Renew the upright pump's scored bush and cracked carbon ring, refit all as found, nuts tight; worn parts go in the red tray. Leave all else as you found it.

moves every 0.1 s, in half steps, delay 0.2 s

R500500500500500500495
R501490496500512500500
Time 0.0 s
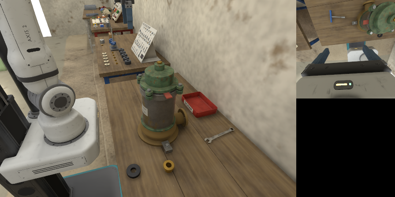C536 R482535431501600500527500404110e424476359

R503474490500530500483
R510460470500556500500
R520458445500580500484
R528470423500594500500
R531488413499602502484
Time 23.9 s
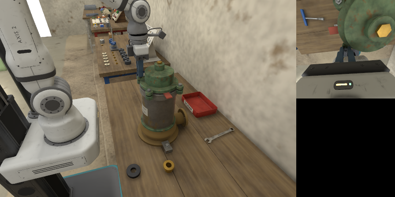C536 R496576394500600500537500407012e421476357

R498498499501374498500
R498498499501376498500
R498498499500376500500
R500498500500376500500
R500498500500376500500
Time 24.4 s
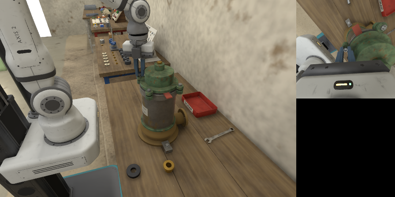C536 R495576394500600500600500494012e421476356

R500498500501376498500
R500498500501376498500
R500498500501376498500
R500498500501384498510
R500500500500424500500
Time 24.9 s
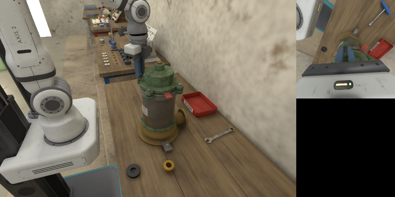C536 R495576394500600500549500587012e421476357

R500500500500470500500
hold
hold
hold
R500500500500550500500
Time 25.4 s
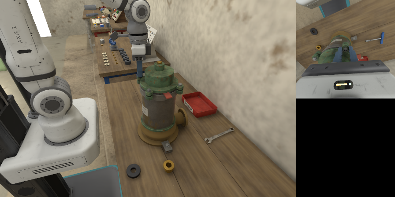C536 R495576394500600500495500600022e421476357

R500498500500598500500
R500498500500620500500
R500500500500622500500
R500500500499622502500
R500500500499622502500
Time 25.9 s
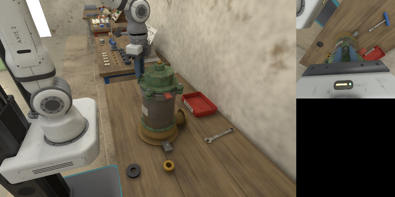C536 R495575394500600500549500587022e421476356

R500500500500622500500
R500500500500622500500
R500500500499622502500
R500500500499622502500
R500500500500622500500
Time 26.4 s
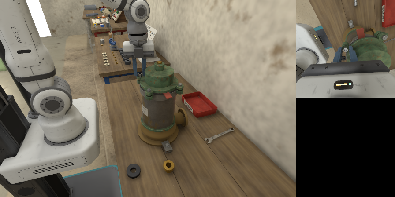C536 R495575394501600500600500496022e421476356

R498498499500622500500
R500500500500622500500
R502500501499622502500
R500500500499622502500
R500500500500622500500
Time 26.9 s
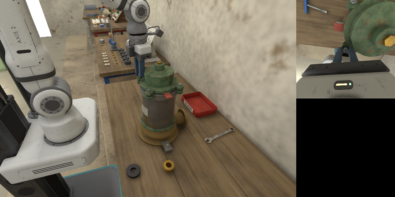C536 R495575394500600500542500409022e421476356

R500500500500622500500
R500500500500622500500
R500500500500622500500
R500500500500622500500
R500498500500622500500
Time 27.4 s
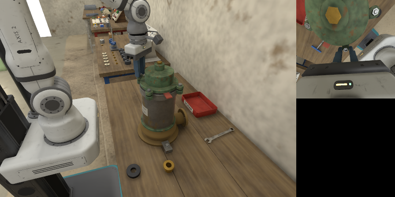C536 R495576394500600500438500422022e421476357

R500498500500622500500
R500500500500622500500
R498500499500614500478
R500500500500574500500
hold
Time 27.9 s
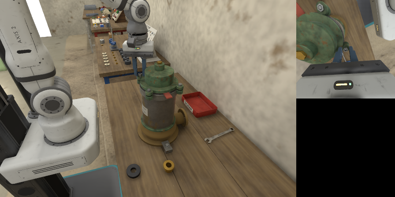C536 R495575394500600500402500520022e421476356

hold
R500500500500492500500
R500500500500450500500
R500500500500404500500
R500500500500380500500
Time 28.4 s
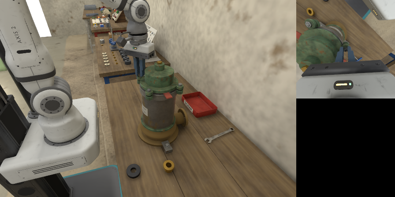C536 R495575394501600500413501549012e421476356

R500500500500376500500
R500500500500376500500
R500500500500376500500
R500500500500376500500
R500500500500376500500
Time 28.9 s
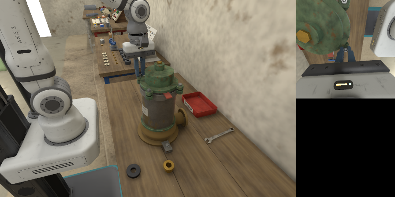C536 R495575394500600500412500453012e421476356

R500500500500376500500
R500500500500376500500
R500500500500376500500
R500500500502376501500
R500500500503376500500
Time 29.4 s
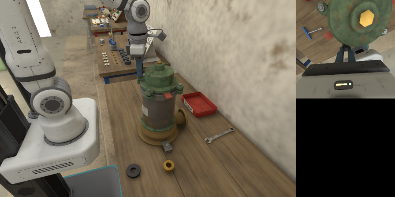C536 R495575394500600500504500400012e421476357

R500500500501376498500
R500500500501376498500
R500500500500374500500
R500500500500374500500
R500500500501376498500
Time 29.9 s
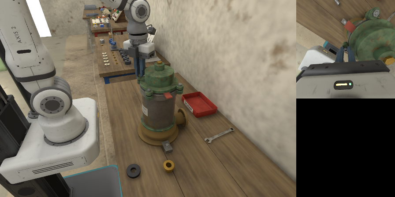C536 R495575394500600500591500460012e421476356

R500500500501376498500
R500500500501376498500
R500500500501376498500
R500500500501376498500
R500500500501376498500
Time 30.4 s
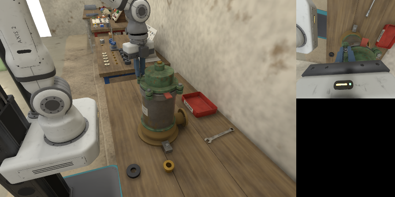C536 R495575394500600500576500565012e421476357

R500500500501384498510
R500500500500426500500
R500500500500470500500
hold
hold
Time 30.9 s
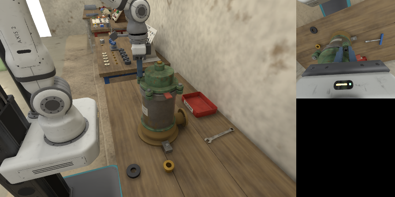C536 R495575394500600500488500599022e421476356

hold
R500500500500550500500
R500498500500600500500
R500498500500622500500
R500500500500622500500
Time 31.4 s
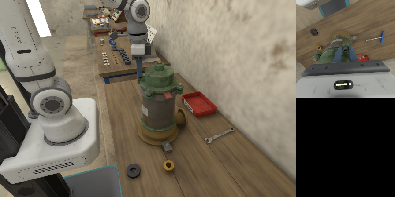C536 R495575394500600500509500600022e421476356

R500500500499624502500
R500500500499624502500
R500500500500624500500
R500500500500622500500
R500500500500622500500
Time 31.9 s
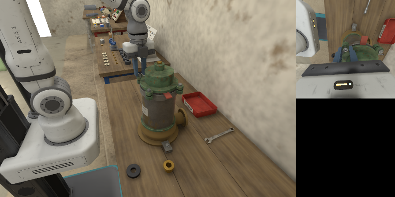C536 R495575394500600500593500537022e421476356

R500500500499624502500
R500500500499624502500
R500498500500624500500
R500500500500624500500
R500500500500624500500
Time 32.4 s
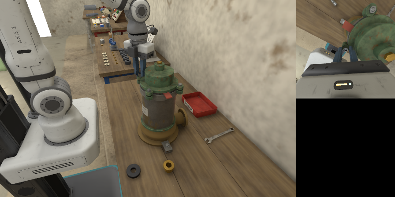C536 R495575394500600500574500433022e421476356

R500500500500622500500
R500500500500622500500
R498500499502624501500
R500500500502624501500
R500500500499624502500
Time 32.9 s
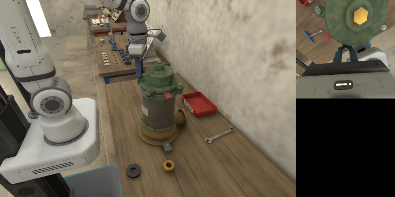C536 R495575394501600500473500404022e421476356

R500498500499624502500
R500500500500622500500
R500500500500622500500
R500500500500624500500
R500500500499616502478
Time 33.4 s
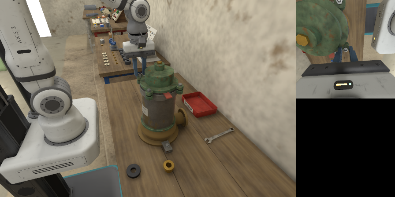C536 R495575394500600500402500482022e421476356

R500500500500574500500
R500500500500528500500
hold
R500498500500500500500
hold
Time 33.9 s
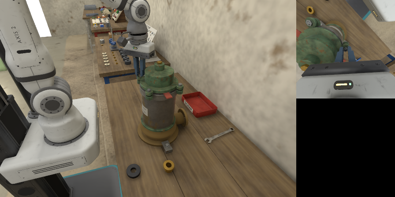C536 R495575394500600500412500547013e421476356

hold
hold
R500498500500492500500
R500498500500450500500
R500498500500404500500
R500498500500382500500
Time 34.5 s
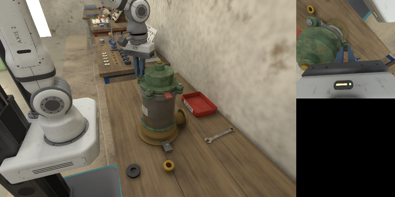C536 R495575394500600500409500542012e421476356

R500498500500376500500
R500498500501376498500
R500498500501376498500
R500498500500376500500
R500498500500376500500
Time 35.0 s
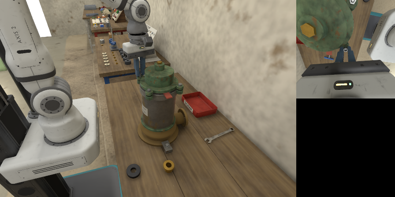C536 R495575394500600500420500441012e421476356

R500498500500376500500
R500498500501376498500
R500498500501376498500
R500498500500376500500
R500498500500374500500
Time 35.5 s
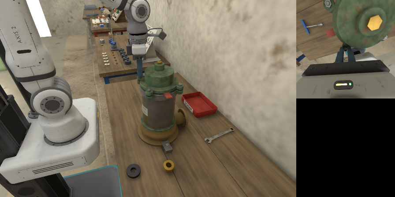C536 R495575394500600500518500402012e421476356

R500498500501374498500
R500498500501376498500
R500498500500376500500
R500498500500376500500
R500498500501376498500
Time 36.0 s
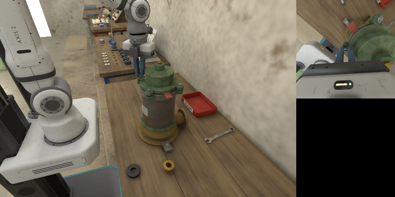C536 R495575394500600500597500474012e421476356

R500498500501376498500
R500498500501376498500
R500498500501376498500
R500498500501384498500
R500496500500426500500
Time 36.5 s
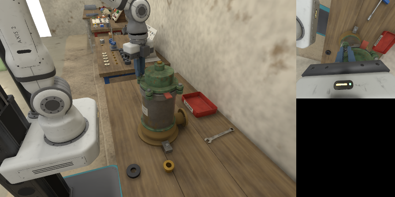C536 R495575394500600500565500576012e421476356

R500496500500470500500
R500494500
R498494499
hold
R500498500
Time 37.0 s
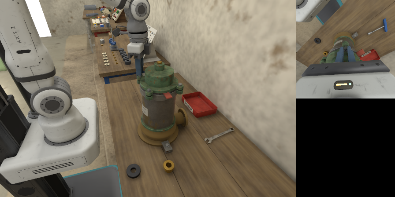C536 R495574394500600500526500597012e420476356

hold
hold
R500480497
R499458494500502500500
R497440478500508500500
R497436455500520500500
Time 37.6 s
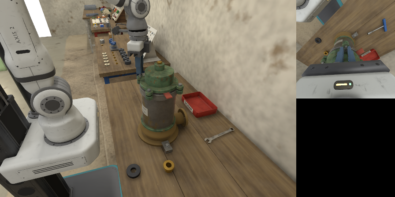C536 R495571394500600500526500596012e419476356

R499454426500540500500
R502480406499558502500
R508510395499566502500
R513530394499568502500
R520548402497570500500
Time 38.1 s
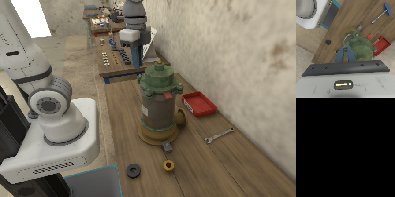C536 R495560377500600501556499583012e409477353

R527560409497570500500
R534572420497570500500
R539578426497570500500
R544584436497570500500
R549588447498570499500
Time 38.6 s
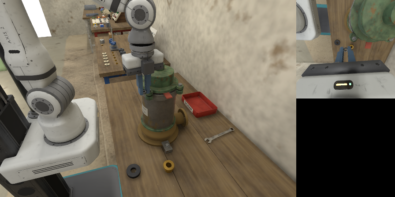C536 R502574353500600501594500534012e416476357

R553590457500568500500
R558592467500568500500
R561592476497570500500
R564592486498570499500
R565592494500570500500
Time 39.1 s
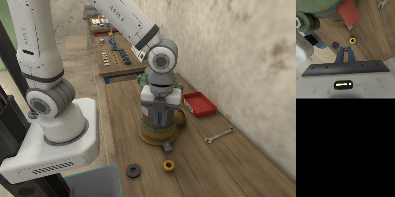C536 R515597341500600501596501473012e442478354

R568592500500568500500
R568590507498568499500
R567586514498568499500
R567586521500570500500
R565586524500568500500
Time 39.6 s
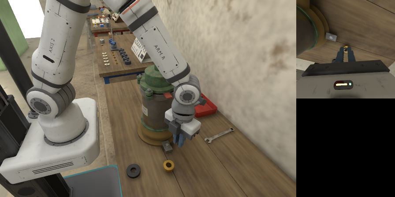C536 R533621341500600500562500422012e472489350

R555578524500560497500
R543566520500550497500
R523548513501532498500
R511536506500516500500
R502526501500506500500
